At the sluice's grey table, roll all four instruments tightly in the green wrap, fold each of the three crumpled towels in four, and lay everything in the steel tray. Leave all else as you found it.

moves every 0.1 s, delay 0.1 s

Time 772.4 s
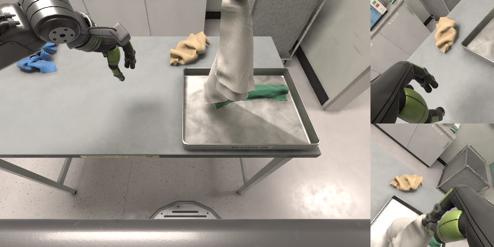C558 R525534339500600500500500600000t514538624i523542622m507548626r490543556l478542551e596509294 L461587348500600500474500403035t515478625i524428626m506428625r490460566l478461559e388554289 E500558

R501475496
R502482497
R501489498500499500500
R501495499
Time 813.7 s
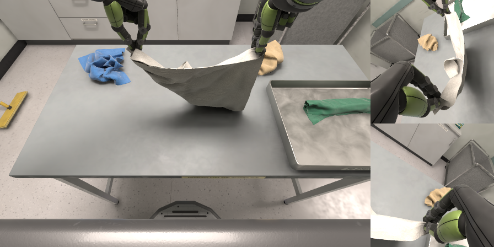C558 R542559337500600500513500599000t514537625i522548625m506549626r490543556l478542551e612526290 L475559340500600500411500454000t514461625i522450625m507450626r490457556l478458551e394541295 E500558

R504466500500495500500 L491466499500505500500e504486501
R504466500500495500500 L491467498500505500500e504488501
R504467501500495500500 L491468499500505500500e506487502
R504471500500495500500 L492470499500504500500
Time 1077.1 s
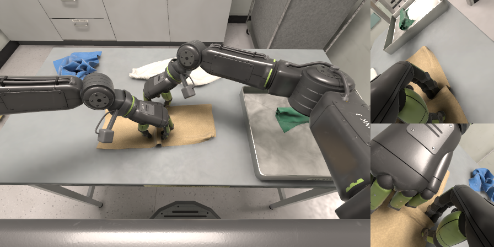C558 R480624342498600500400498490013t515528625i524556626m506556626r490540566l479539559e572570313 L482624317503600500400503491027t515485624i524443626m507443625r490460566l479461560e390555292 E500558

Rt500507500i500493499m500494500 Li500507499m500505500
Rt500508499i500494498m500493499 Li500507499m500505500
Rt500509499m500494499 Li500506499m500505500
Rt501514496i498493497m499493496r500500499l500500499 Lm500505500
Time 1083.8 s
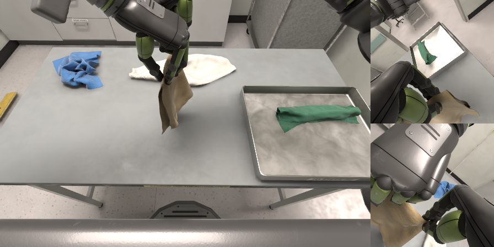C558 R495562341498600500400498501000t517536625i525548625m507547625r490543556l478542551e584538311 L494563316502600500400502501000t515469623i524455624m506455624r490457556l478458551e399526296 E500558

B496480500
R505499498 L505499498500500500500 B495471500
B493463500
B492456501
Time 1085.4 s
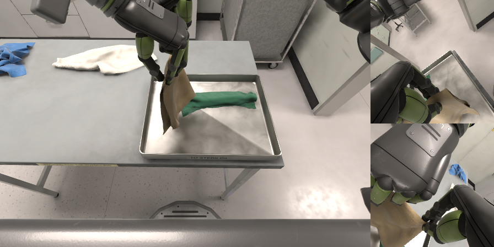C558 R495563341497600500400497501000t517536625i525548625m507547625r490543556l478542551e583538311 L494563317502600500400502501000t515469623i524455624m506455624r490457556l478458551e399527296 E500558

B493461501
B494469500
B496477500
B497486500
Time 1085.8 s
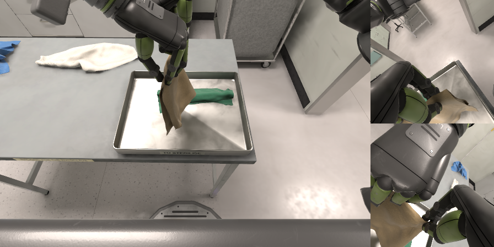C558 R495563341497600500400497501000t517536625i525548625m507547625r490543556l478542551e583538312 L494563317502600500400502501000t515469623i524455624m506455624r490457556l478458551e398527296 E500558

hold
hold
hold
hold
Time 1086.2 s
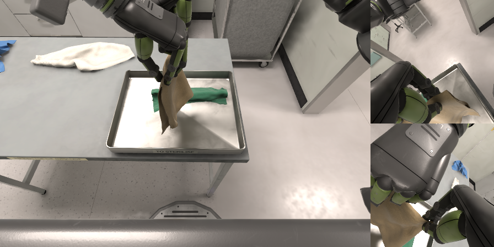C558 R495563341497600500400497501000t517536625i525548625m507547625r490543556l478542551e583538312 L494563317503600500400503501000t515469623i524455624m506455624r490457556l478458551e398527296 E500558

hold
hold
hold
L500499499
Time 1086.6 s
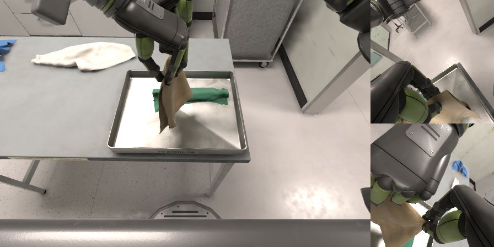C558 R495563341498600500400498501000t517536625i525548625m507547625r490543556l478542551e584538311 L494563316503600500400503501000t515469623i524455624m506455624r490457556l478458551e399527296 E500558

hold
hold
hold
hold
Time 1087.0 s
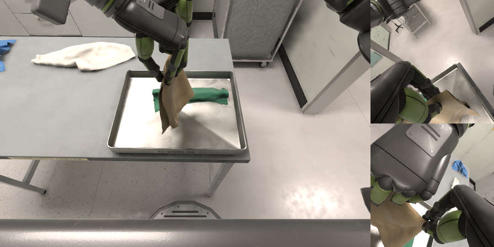C558 R495563341498600500400498501000t517536625i525548625m507547625r490543556l478542551e584538311 L494563317503600500400503501000t515469623i524455624m506455624r490457556l478458551e399527296 E500558

hold
hold
hold
hold
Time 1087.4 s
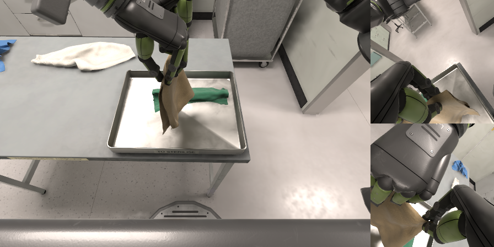C558 R495563341498600500400498501000t517536625i525548625m507547625r490543556l478542551e584538311 L494563317503600500400503501000t515469623i524455624m506455624r490457556l478458551e399527296 E500558

hold
hold
hold
hold
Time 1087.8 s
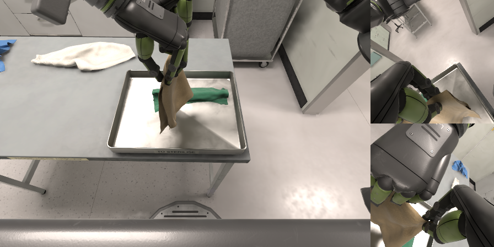C558 R495563341498600500400498501000t517536625i525548625m507547625r490543556l478542551e584538311 L494563317503600500400503501000t515469623i524455624m506455624r490457556l478458551e399527296 E500558

R504499499500500499500 L504499498500500499500
R508499499500500498500 L508499498500500498500
R515499499500500497500 L515499499500500497500
R521499499500500496500 L521499499500500496500
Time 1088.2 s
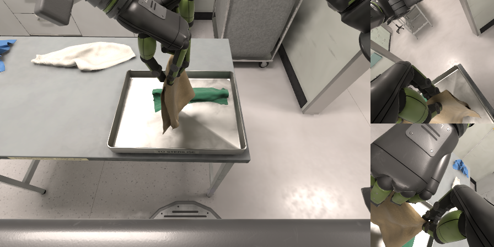C558 R497563341499600500400499501000t517536625i525548625m507547625r490543556l478542551e585538311 L496563316504600500400504501000t515469623i524455624m506455624r490457556l478458551e400527297 E500558

R526498499500500494500 L526499498500500494500
R529498499500500493500 L529499498500500493500
R531499499500500493500 L530499498500500493500e516500511
R531499499500501493500 L531499498500500493500e517500511
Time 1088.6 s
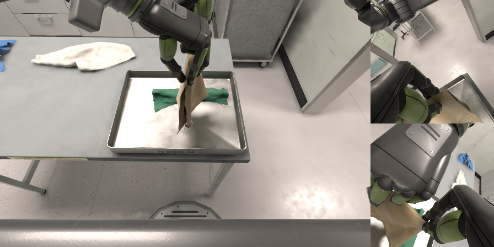C558 R507562341507600500400507501000t517536625i525548625m507547625r490543556l478542551e590537309 L507563316512599500401512501000t515469623i524455624m506455624r490457556l478458551e405528301 E500558

R531499499500501493500 L531499498500500493500e517502511
R531499499500500493500 L530499498500500492500e516504510
R531499499500500493500 L530500498500500492500e518504510
R531500499500500493500 L530501498500500493500e520503510
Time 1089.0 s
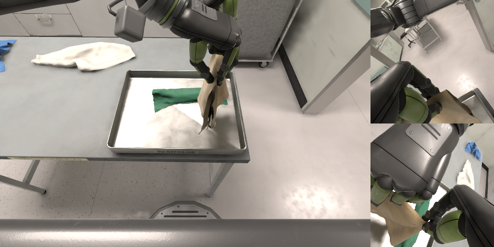C558 R521563341517599500402517502000t517536625i525548625m507547625r490543556l478542551e596535305 L520563316523597499403523501000t515469623i524455624m506455624r490457556l478458551e413528306 E500558

R531502499500500493500 L531501498500500494500
R531502499500500494500e513497491 L531502498500500494500
R531503499500500494500 L531503498500500494500
R531503498500500494500 L531504498500500494500
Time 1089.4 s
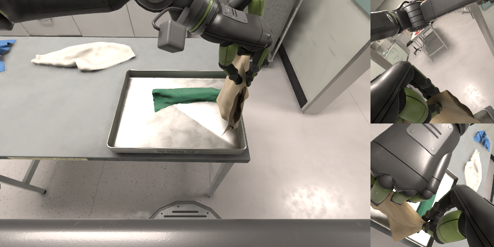C558 R535563341526596499404526502000t517536625i525548625m507547625r490543556l478542551e602534301 L534563316531595499405531502000t515469623i524455624m506455624r490457556l478458551e422529310 E500558

R530504499500500494500 L530504498500500494500
R530504499500500494500 L529504498501500494500
R528506499500500495500 L528506498501499494500e523502505
R525508499500500495500 L526509498500499495500e522501504
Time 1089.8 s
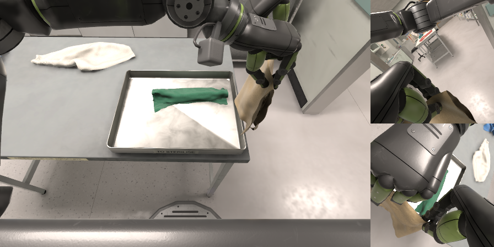C558 R549565341535594499406535502000t517536625i525548625m507547625r490543556l478542551e608535297 L548565316539592499408539502000t515469623i524455624m506455625r490457556l478458551e432532313 E500558

R521513499 L521513498500500497500
R516517499500499498500 L516518498500500498500
R511520499500500498500 L511521498500500498500
R507519499 L508520499
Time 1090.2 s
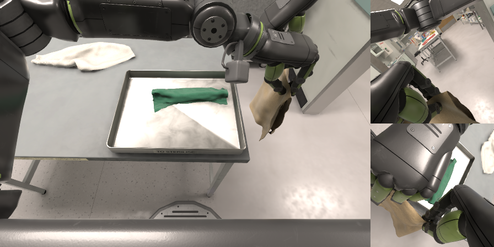C558 R558570341538592499408539502000t517536625i525548625m507547625r490543556l478542551e612538293 L557570316543590499410543502000t515469623i524455624m506455625r490457556l478458551e440534315 E500558

R504514500 L504515499
R502509500e503501497 L502509498
L500504498
hold
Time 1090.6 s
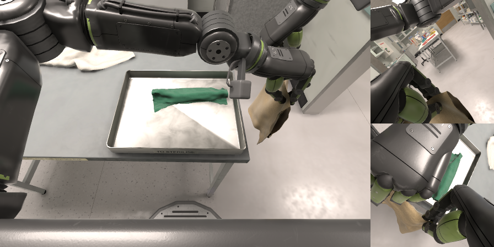C558 R561578341540592499408540502000t517536625i525548625m507547625r490543556l478542551e614541291 L561578316545590499410545502000t515469623i524455624m506455625r490457556l478458551e443537316 E500558

R499498499
hold
hold
hold
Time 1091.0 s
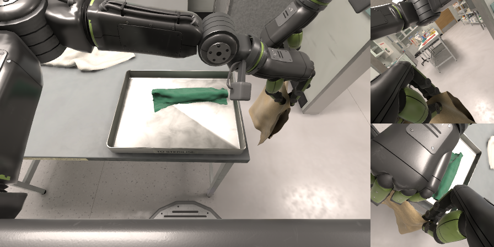C558 R562578341540592499408540502000t517536625i525548625m507547625r490543556l478542551e615541291 L561578316545590499411545502000t515469623i524455624m506455625r490457556l478458551e443537316 E500558

hold
hold
hold
hold
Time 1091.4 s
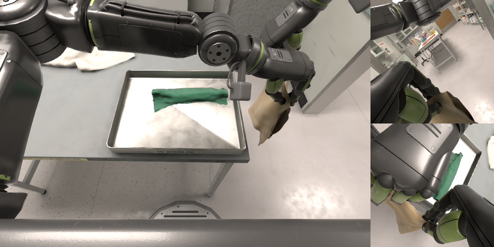C558 R562578341540592499408540502000t517536625i525548625m507547625r490543556l478542551e615541291 L561578316545590499411545502000t515469623i524455624m506455625r490457556l478458551e443537316 E500558

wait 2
R496499499 L496500499
R493500500 L493501499
R487502500 L487502499
R483503501 L483504500
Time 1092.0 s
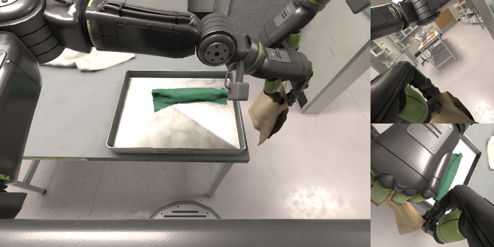C558 R560579341540592499408540502000t517536625i525548625m507547625r490543556l478542551e614541292 L560579316544590499410544502000t515469623i524455624m506455625r490457556l478458551e442537316 E500558

R479504501 L479505500e481502498
R477505501 L477505500
R476506501 L477505500
R477506501 L477507500
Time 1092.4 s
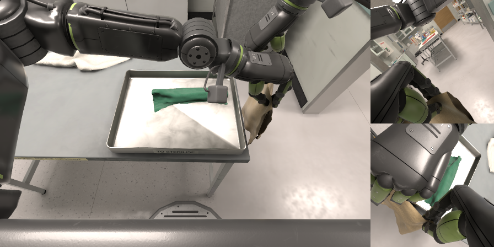C558 R552581341540592499408540502000t517536625i525548625m507547625r490543556l478542551e610541296 L552581316545590499410545502000t515469623i524455624m506455625r490457556l478458551e434538315 E500558

R477507501 L477508500
R477508500 L477508499
R477509500 L477509499
R477510500 L477510499
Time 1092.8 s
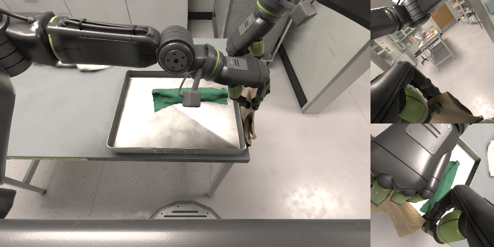C558 R543584342540592499408540502000t517536625i525548625m507547625r490543556l478542551e605542301 L542584317545590499410545502000t515469623i524455624m506455625r490457556l478458551e425543313 E500558

R478510500e487501509 L478511499e481510493
R479510500 L478511499e481511493
R479511500 L478511499e479513491
R479512499 L479512498
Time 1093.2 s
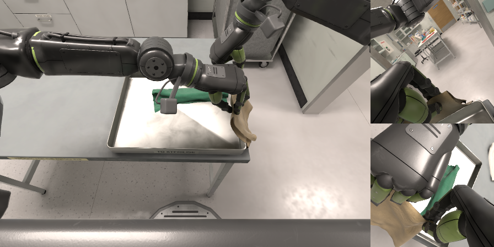C558 R535589342540592499408540502000t517536625i525548625m507547625r490543556l478542551e599543305 L534589317545590499410545502000t515469623i524455624m506455625r490457556l478458551e416548310 E500558

R479512499 L480513498
R480513499 L480513499
R480514499 L480513499
R481514500 L481514498
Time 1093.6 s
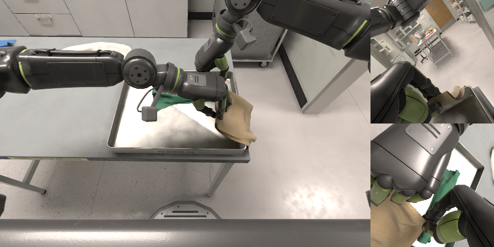C558 R525595342540592499408540502000t517536625i525548625m507547625r490543556l478542551e593546308 L524595317545590499410545502000t515469623i524455624m506455625r490457556l478458551e408555306 E500558

R481514499 L481514498
R481514499 L481514499
R482514499 L481515499
R482514499 L481515498
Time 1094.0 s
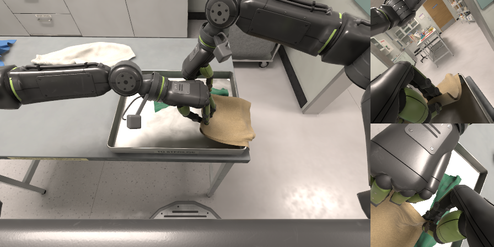C558 R516602342540592499408540502000t517536625i525548625m507547625r490543556l478542551e586549311 L515602317545590499410545502000t515469623i524455624m506455625r490457556l478458551e401561300 E500558

R482514499 L482514498
R482513499 L482514498e488508487
R484512499 L484512499
R487510499e488502503 L486510499
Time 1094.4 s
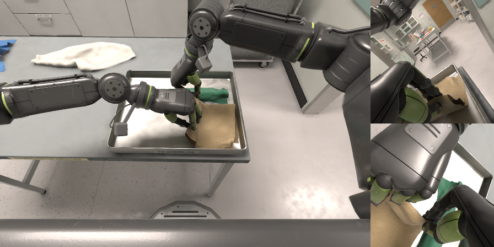C558 R509608342540592499408540502000t517536625i525548625m507547625r490543556l478542551e580553314 L508608317545590499410545502000t515469623i524455624m506455625r490457556l478458551e395567294 E500558

R491507499 L491507499
R494503499 L495504499
hold
L500499499
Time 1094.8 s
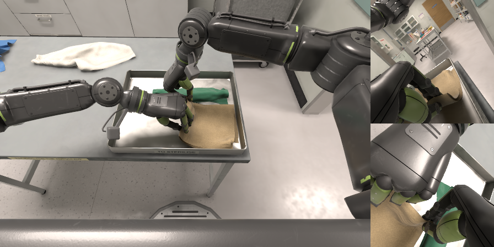C558 R503612342540592499408540502000t517536625i525548625m507547625r490543556l478542551e576554315 L503612317545590499410545502000t515469623i524455624m506455625r490457556l478458551e392569291 E500558

hold
hold
R500500500 L500500498
R499502500 L499501498
R497503499500500499500 L497503499500499499500
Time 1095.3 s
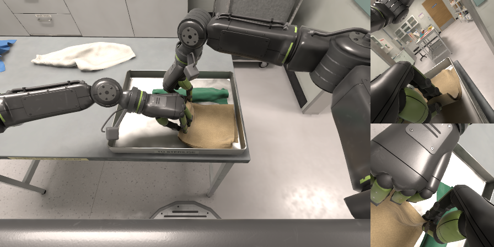C558 R503613342540592499408540502000t517536625i525548625m507547625r490543556l478542551e575554315 L502613317544590499410544502000t515469623i524455624m506455625r490457556l478458551e392569290 E500558

R495504499 L495505499
R494506499500500498500 L494507499500500498500
R494507500 L493507499
R493507500500499498500 L493508499500500498500
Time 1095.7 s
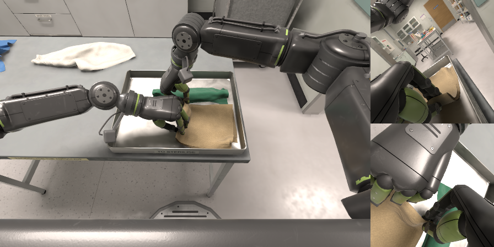C558 R501615342542591499409542502000t517536625i525548625m507547625r490543556l478542551e572555315 L500615317546589499411546502000t515469623i524455624m506455625r490457556l478458551e391571288 E500558

R493507499 L493508499
R494507499500500499500 L494507499500500499500
R496505500 L495505499500500499500
R497503500501500499500 L497503499500500499500
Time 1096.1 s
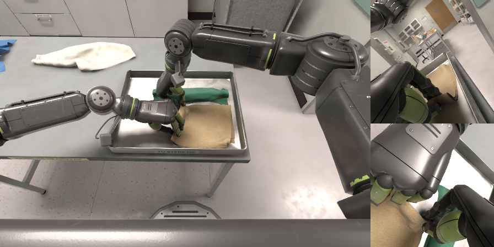C558 R498619342544590499410544501000t517536625i525548625m507547625r490543556l478542551e568557316 L497619317548588499413548502000t515469623i524455624m506455625r490457556l478458551e389575284 E500558

R498502499 L498502499
Lt503474490
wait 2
Rt501526489i495489495m498490494l500500501 Lt503477492i496508496m499508494r500500501l500500501
Rt499510496i499505501m499505498r500498504l501498504 Lt502490497i499495501m500494499r500500503l500500503
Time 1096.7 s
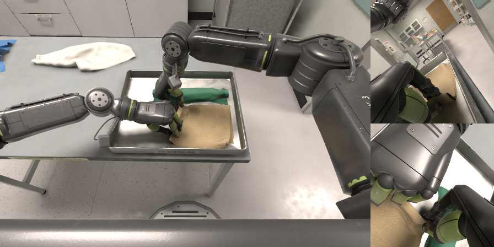C558 R497620342544590500410544502000t517536625i525548625m507547625r490543556l478542551e566557316 L496620317549587499413549502000t515469623i524455624m506455625r490457556l478458551e389576283 E500558

Rt498490499i501520502m500521500r500496506l501498506 Lt501506501i500478502m501481501r500502508l501502506
Rt498483500i501524500m500526501r500498505l501498507 Lt500513501i500473501m501478501r500501506l501503507
Rt498479501i499520499m500523501 Lt500516502i500479500m501477501l500501503
R501499499t500488501m500511500r500500502l500499503 Lt500509500i499488499r500500502l500500502
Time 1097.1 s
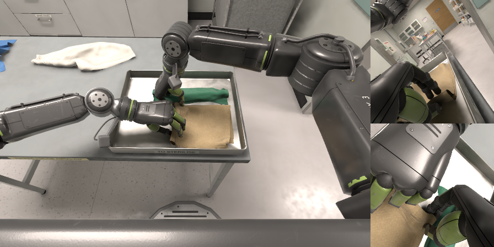C558 R497620342544590500410544502019t515531624i525564627m507564625r490540562l479540556e566557316 L496620317549587499413549502019t515472624i524437626m506439625r490459562l479460556e389576283 E500558

Rt500496500m500503499r500500502 Lm500494500r500500502l500500502
Rr500500502 Lt500503500l500500502
Rm500499500r500500502 Lr500500502l501500501
Rr500500502 Lr500501501l501500501
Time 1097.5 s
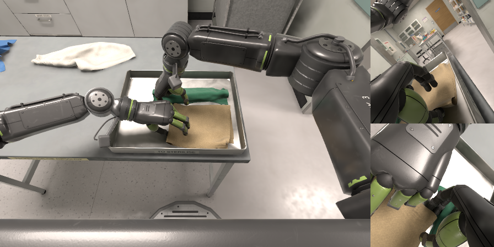C558 R497620342544590500410544502041t515519624i524574626m506575625r490540564l479539559e566557316 L496620317549587499413549502039t515480624i524425625m506426625r490459565l478461559e389576283 E500558

L501499499
R500498499 L500498499t499503501
R499496499 L500496499
R499494499 L499494499
R498492499 L498492499t500499500
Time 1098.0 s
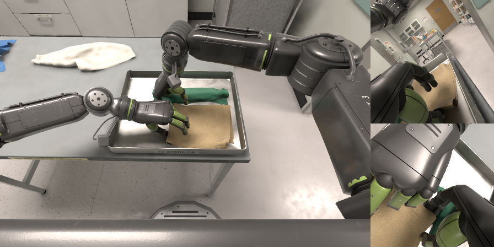C558 R496619342544590500410544502040t515519624i524574626m506574625r490540566l479539559e566557316 L495619317549587499413549502041t515482625i524425625m506426625r490460566l479461560e388576283 E500558

R497489499500500501500 L497490499500500501500
R496485499500500503500 L496486499500500503500
R495482499500500504500 L495482499500500504500
R494477499500500505500 L494478499500500505500e495479503
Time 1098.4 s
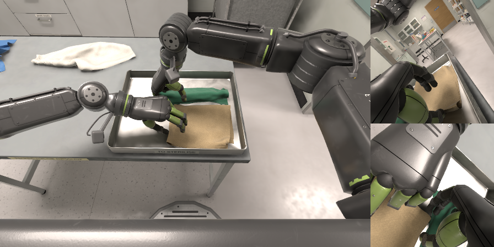C558 R494614342542591499409542502040t515519624i524574626m506574625r490540566l479539559e566555316 L493614317547588499412547502041t515481625i524425625m506426625r490460566l479461560e387573282 E500558

R492473499500500506500 L492474499500500506500e495475503
R491469499500500508500 L491469499501500508500
R491466499500500509500 L491466499500500509500
R494473500500500507500e503490500 L493473499500500507500
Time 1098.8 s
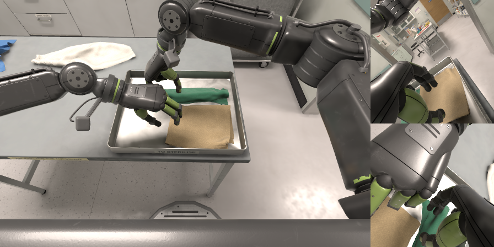C558 R490602342533595499405533502040t515519624i524574626m506574625r490540566l479539559e567552316 L489602317537593500407537502041t515481625i524425625m506426625r490460566l479461560e385563283 E500558

R497487499 L497487499
L500496499
hold
hold
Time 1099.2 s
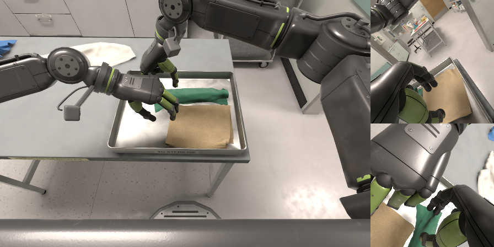C558 R488598342528596499404529502040t515519624i524574626m506574625r490540566l479539559e567549316 L487598317533594500406533502041t515481625i524425625m506426625r490460566l479461560e384558284 E500558

hold
R505498498501502501500 L500498499500498501500
R510496498501504501500 L496497500499496501500
R517494497501508502500 L491494502499493502500
R523492497502511503500 L487492503499490503500
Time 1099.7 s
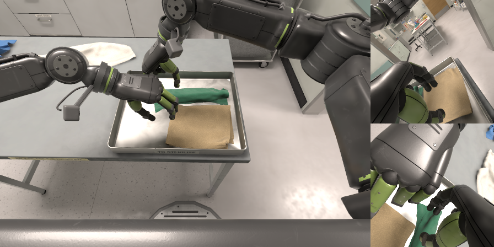C558 R490597342528596499404528504040t515519624i524574626m506574625r490540566l479539559e570549316 L486597317533594500406533499041t515481625i524425625m506426625r490460566l479461560e383557283 E500558

R529490496502513503500 L484490503498488504500
R532489495502515503500 L482489504497486505500
R534489495502517504500 L481489504497485505500
R534489495502517504500e537493484 L480489504498485505500
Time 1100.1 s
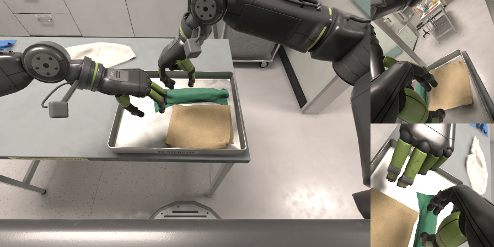C558 R501594340523597497406523524040t515519624i524574626m506574625r490540566l479539559e584548312 L479594319527596502406527481041t515481625i524425625m506426625r490460566l479461560e379553277 E500558

R535489495502516503500 L480489505498485505500
R535488495502516503500 L480488505498485505500
R534488495502517504500 L480488505497485505500
R535489495503517504500 L480489505497485505500
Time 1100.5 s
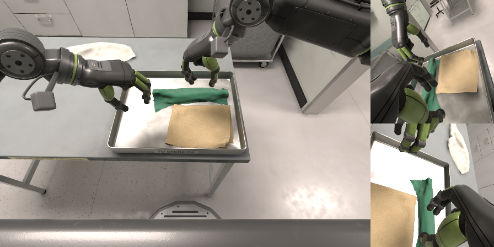C558 R516589339516599495414517548040t515519624i524574626m506574625r490540566l479539559e600546305 L470589322520598504411520459041t515481625i524425625m506426625r490460566l479461560e376549270 E500558

R535489495503516503500 L480489505498485505500
R534489495502516503500 L480488505498485505500
R534489495502516504500 L480488505498485505500
R534489494502516504500 L480489506498485505500
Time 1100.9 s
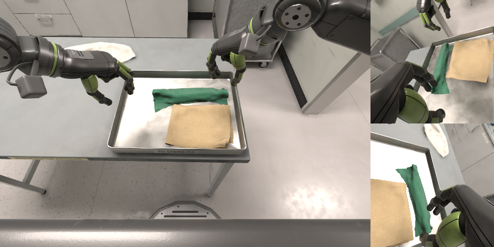C558 R530584337510599496428510569040t515519624i524574626m506574625r490540566l479539559e614545294 L460584324512599504422512439041t515481625i524425625m506426625r490460566l479461560e374546265 E500558

R534489494502516503500 L481489505497485505500
R533490495502516503500 L481489505497485504500
R529491495502514503500e518496473 L482490505498487504500
R525492496502512503500 L485492504498489504500
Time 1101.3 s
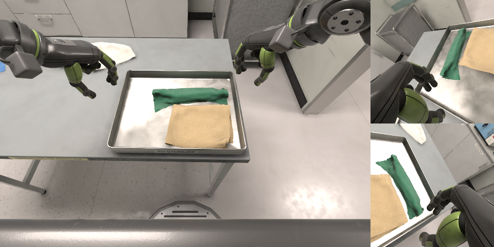C558 R544580335503600498447503584040t515519624i524574626m506574625r490540566l479539559e624545282 L451580327505600502438504422041t515481625i524425625m506426625r490460566l479461560e373545263 E500558

R517493497501509502500 L489494502499492503500e500495499
R511496498500506501500 L493496501500495502500e500494498
R505498498 Le500497499
hold
